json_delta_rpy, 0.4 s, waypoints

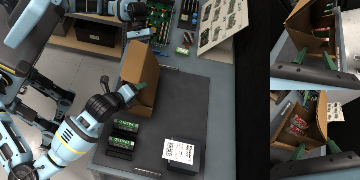R 588 -70 185, 45 75 -48, 44 28 85, 69. L 564 149 123, 34 -70 -62, -89 -3 -46, 54. Base. Camera 639 -532 942, -7 52 -85, 97 23 6

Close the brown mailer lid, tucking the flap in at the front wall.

{"right": {"position": {"x": -13.9, "y": -2.0, "z": -17.3}, "rotation": {"roll": -1.3, "pitch": -10.7, "yaw": 2.4}, "grip": 0.62}, "left": {"position": {"x": -11.5, "y": 15.7, "z": 22.6}, "rotation": {"roll": 2.6, "pitch": -1.8, "yaw": 6.7}, "grip": 0.51}, "base": {"forward": -0.1, "left": -0.2, "turn_left": 0.0}}
